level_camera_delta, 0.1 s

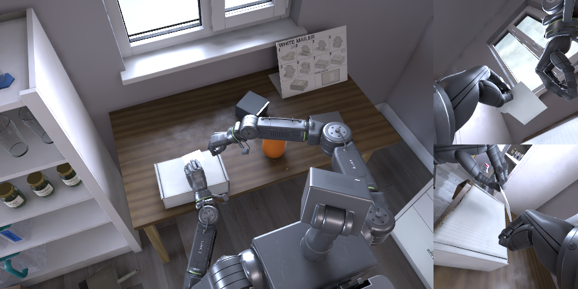R -45 1121 742, -21 98 0, -98 -21 4, 0, tips 12 35 104, 18 43 105, 4 41 105, -10 43 102, -23 44 92. L -116 1068 666, -30 28 91, 12 96 -25, 0, tips 13 -35 104, 17 -43 105, 3 -42 105, -10 -37 100, -23 -40 92. Base. Camera 1261, -3 82 57, 100 3 0

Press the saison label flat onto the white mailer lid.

R500500500500500500501t501504499i500497499m500499499r500501500l500500500 L501528497497502502500t503483492i499514493m501507496l500500500
